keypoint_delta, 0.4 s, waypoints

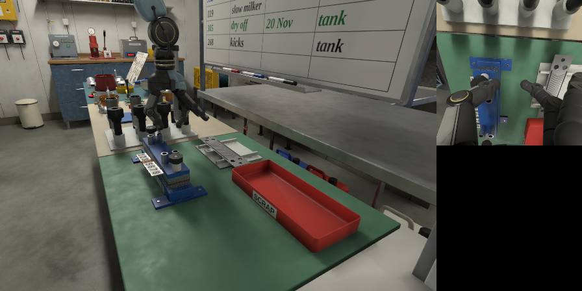R -162 259 786, 0 100 0, 87 0 48, 41, tips 0 -30 174, 30 123 159, 0 34 178, -30 123 158. Base. Camera 380, 1 40 92, 100 -1 0

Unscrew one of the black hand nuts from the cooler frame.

R458501482494500497508499504t500492502i500503498m500500500r500502498 B500500501
